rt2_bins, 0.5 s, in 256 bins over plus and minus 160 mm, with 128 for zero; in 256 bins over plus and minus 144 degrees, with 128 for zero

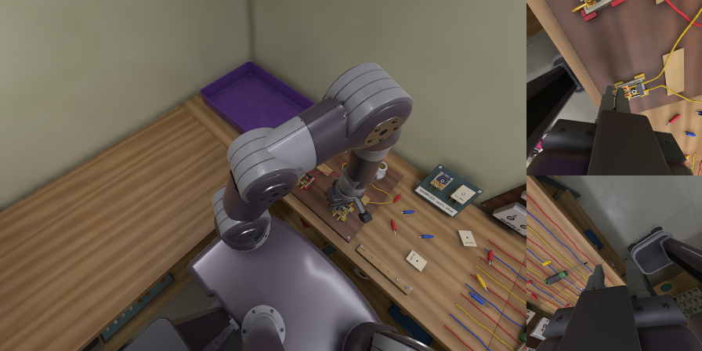R 187 -530 172, 0 0 -100, -90 43 0, 40. L 340 61 53, 1 -1 -100, 84 -54 1, 8. Base. Camera -13 44 742, 34 34 -88, 71 -70 0

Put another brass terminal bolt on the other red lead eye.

0 128 128 128 128 128 128 147 140 220 128 128 128 161 241 128 128 128
